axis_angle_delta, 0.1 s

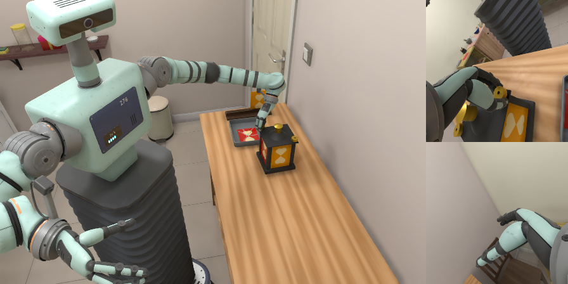R 447 -340 582, 61 74 -27, 77 -63 1, 81, tips 13 -10 103, 18 89 104, 3 90 105. L 310 544 175, -1 0 -100, 3 100 0, 21, tips 13 -22 104, 20 -57 105, 5 -56 104. Base. Camera 709 -501 1008, -41 65 -63, 87 49 -6

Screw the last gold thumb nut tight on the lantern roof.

right position: 0.0 0.0 0.0; rotation: 0.43 -0.90 0.11 0.1
left position: 0.0 0.0 0.0; rotation: 0.55 0.62 0.55 0.2; gripper: 0.6; thumb: 0.0 -0.6 -0.1; index: 0.0 0.3 0.0; middle: 0.0 0.2 0.0
base: 0.0 0.0 0.0
